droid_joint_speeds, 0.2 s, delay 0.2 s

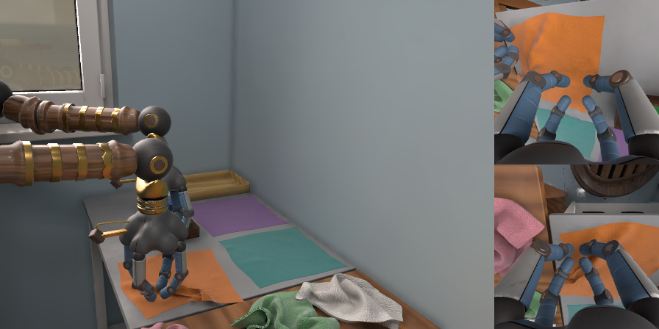R joints -6 -27 14 110 6 -84 -39, 322 -323 824, 0 0 -100, 85 53 1, 19, tips 0 -19 178, 20 0 178, 0 19 179, -19 0 178. L joints -22 6 -20 84 19 -81 -19, 439 -167 852, -8 -31 -95, -51 83 -23, 40, tips 0 30 179, 29 0 179, 0 -29 179, -29 0 179. Torso joints 629. Base. Camera -47 -1023 1341, 63 72 -30, 76 -65 3

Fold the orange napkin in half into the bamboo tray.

[0.00, 0.00, 0.00, 0.00, 0.00, 0.00, 0.00, 0.90, 0.000, 0.000, 0.000, 0.000, 0.000, 0.000, 0.000, 0.000, 0.000, 0.000, 0.000, 0.000, 0.08, -0.07, 0.07, 0.04, 0.25, 0.08, -0.25, 0.71, 0.000, 0.014, 0.000, 0.015, 0.000, 0.000, 0.000, -0.016, 0.000, -0.015, 0.000, 0.000, 0.000, 0.000, 0.000, 0.00]
